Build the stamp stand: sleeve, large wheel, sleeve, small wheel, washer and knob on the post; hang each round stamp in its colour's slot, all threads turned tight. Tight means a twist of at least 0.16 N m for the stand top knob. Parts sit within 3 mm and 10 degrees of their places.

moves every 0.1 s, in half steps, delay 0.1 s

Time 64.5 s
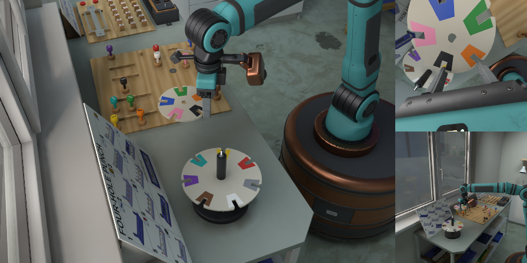C544 R505687461500600501511499599068

R584472357499494501500
R582480364497494500500
R573488378
R556504404
R536518438
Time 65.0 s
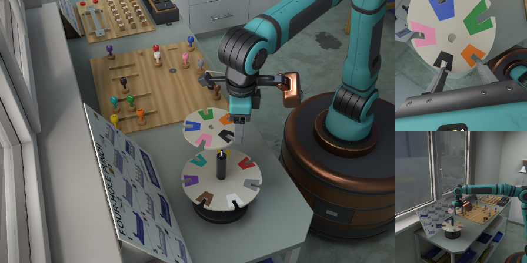C544 R522682433500600500507500600068

R520526468500498500500
R508522490
R503514497
hold
hold
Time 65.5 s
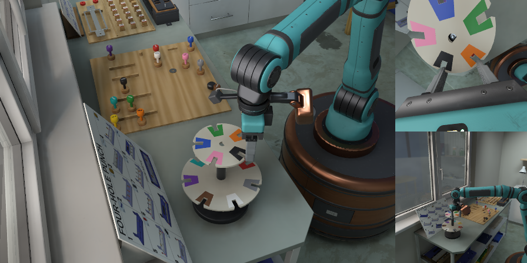C544 R527686424500600500506500600068

hold
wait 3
R500496506
R501496507
hold
R501496504
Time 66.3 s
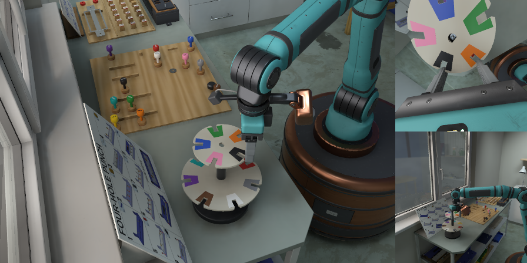C544 R527687425500600500506500600068

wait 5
R501500501
R501508499500502500500
R500522497
R500536497
R500536500
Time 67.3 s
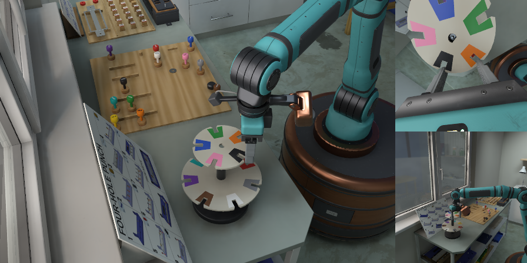C544 R527688424500600500507500600068

R501528501499500501500
R500514503
R500506503
R499502501
R501500499
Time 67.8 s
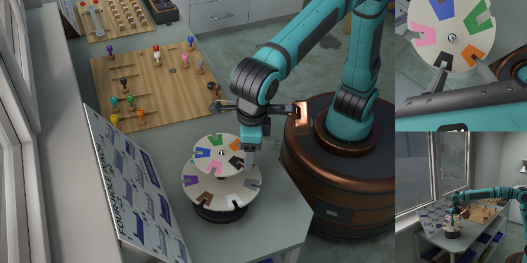C544 R526694424500600500507500600068

R503498500
R504500502
hold
R503500506
hold
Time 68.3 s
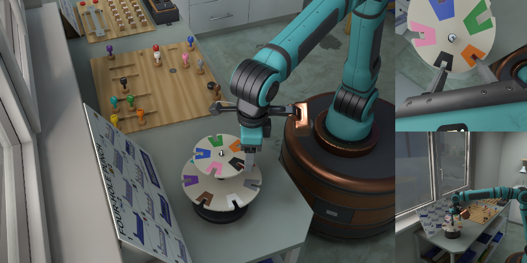C544 R527695424500600500507500600068

R500498506
R500498503
R500500500
hold
R501500501
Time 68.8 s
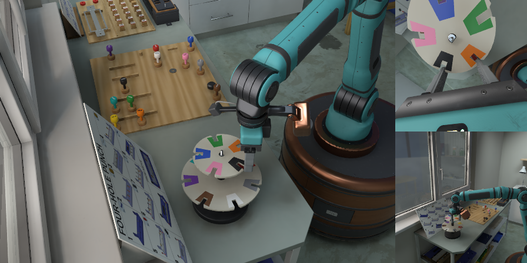C544 R527695424500600500507500600068

hold
hold
hold
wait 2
R501500501499500499510
R501500501499500499507
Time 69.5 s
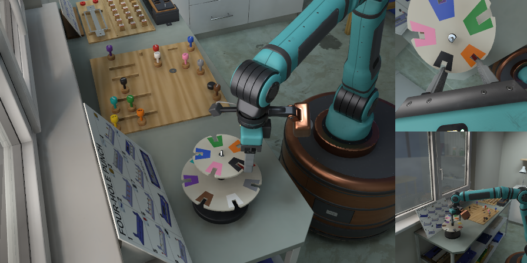C544 R527695424499600500507500600068

hold
hold
R504494504500500500500
R508490503
R514474504501500501500
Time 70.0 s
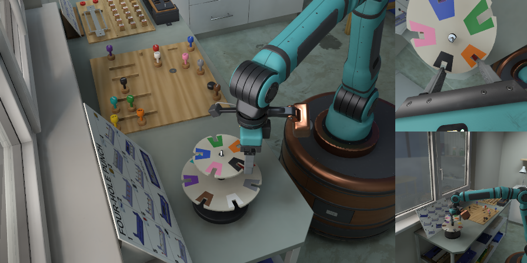C544 R527696424500600500507500600075

R514452504
R509436519500502500500
R495432545500506500500
R479442584500514500460
R464460621500520500500
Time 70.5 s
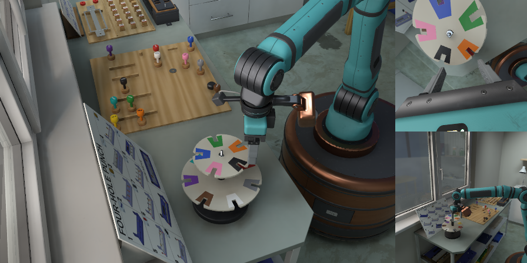C544 R528687426500600500508500600075

R451480649500530500500
R446496661500538500500
R445508666500544500500
R443516667501548501500
R442520666501552501500
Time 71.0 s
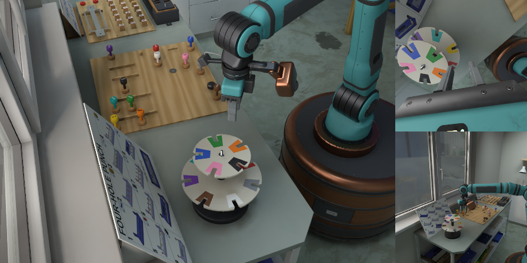C544 R518683455500600500529500596035

R442524666501554501500
R442528666500556500500
R442532666500556500500
R441532664501554501500
R441536664503554500500
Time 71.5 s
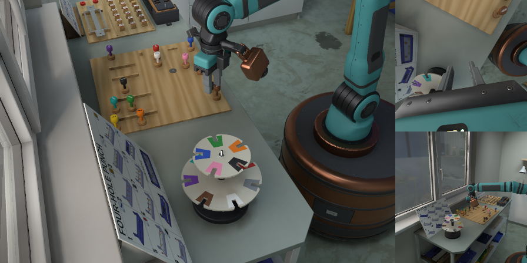C544 R505689489500600499563500578035

R441536664503554500500
R442540663501556501500
R442542663501556501500
R441542661501554501500
R441544661501554501500
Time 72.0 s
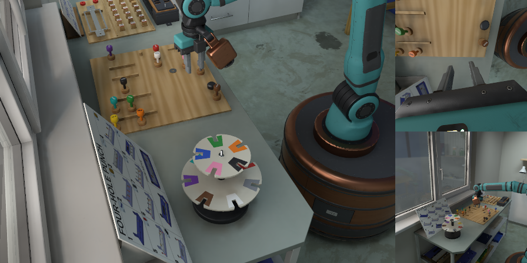C544 R493697522500600500588500547035

R441546661500552500500
R442550660500548500500
R441554658503542500500
R446556649503534500500
R451556633503526500500
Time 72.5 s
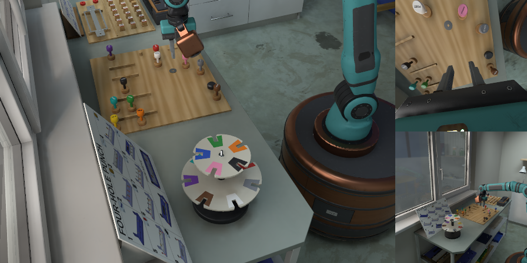C544 R480707555500600499599500513035

R464556603501518501500
R477554564
R488544532
R497528511501502501500
R500514503
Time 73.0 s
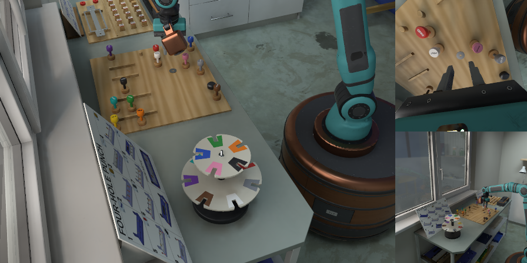C544 R472718575500600499600500500035

hold
hold
hold
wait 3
R503496497
R503496494
